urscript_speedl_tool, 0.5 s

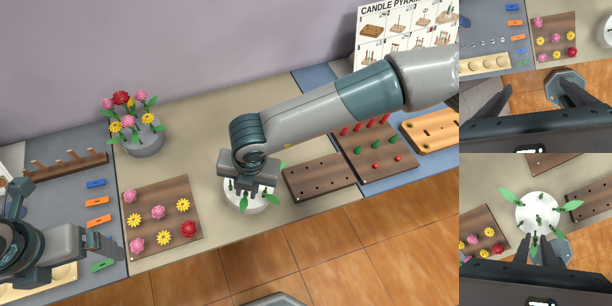R 27 658 248, 0 100 0, 97 0 -23, 26. L -295 549 61, 0 100 0, 96 0 29, 128. Base. Camera 793, -2 88 48, 100 2 0

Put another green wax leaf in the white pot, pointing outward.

speedl(in_tool([0.053, 0.021, -0.158, -0.02, 0.00, -0.38]), a=5) # right
rq_move(203) # right
speedl(in_tool([-0.001, 0.000, 0.000, 0.00, 0.00, 0.00]), a=5) # left
rq_move(0) # left
set_base([0.000, 0.000, 0.000])
